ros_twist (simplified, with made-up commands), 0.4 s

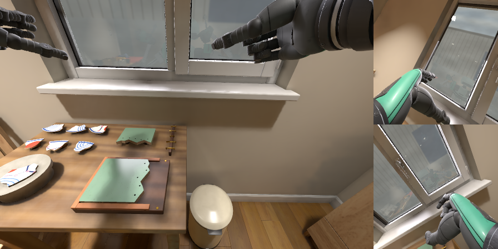R 500 -110 386, 61 72 -34, 78 -62 10, 42, tips 15 6 123, 15 82 116, 6 44 74, -10 40 66, -21 39 60. L 562 244 380, 81 -55 -19, -57 -69 -44, 96, tips 15 12 123, 21 -106 124, 4 -106 125, -13 -107 122, -28 -104 102. Base. Camera 228 -9 389, 83 -9 -56, -9 -100 3

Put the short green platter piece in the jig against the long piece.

right_twist: {linear: {x: 0.042, y: -0.041, z: -0.113}, angular: {x: -0.49, y: 0.30, z: 0.23}}
right_gripper: {position: 0.017}
right_thumb: {thumb_x: 0.004, thumb_y: 0.040, thumb_z: -0.026}
right_index: {index_x: 0.005, index_y: -0.033, index_z: -0.002}
right_middle: {middle_x: 0.000, middle_y: 0.000, middle_z: 0.000}
right_ring: {ring_x: 0.000, ring_y: 0.000, ring_z: 0.000}
right_little: {little_x: 0.000, little_y: 0.000, little_z: 0.000}
left_twist: {linear: {x: 0.052, y: -0.041, z: -0.169}, angular: {x: 0.45, y: 0.38, z: -0.30}}
left_gripper: {position: 0.096}
left_thumb: {thumb_x: 0.000, thumb_y: 0.000, thumb_z: 0.000}
left_index: {index_x: 0.000, index_y: 0.000, index_z: 0.000}
left_middle: {middle_x: 0.000, middle_y: 0.000, middle_z: 0.000}
left_ring: {ring_x: 0.000, ring_y: 0.000, ring_z: 0.000}
left_little: {little_x: 0.000, little_y: 0.000, little_z: 0.000}
cmd_vel: {linear: {x: 0.000, y: 0.000}, angular: {z: 0.000}}
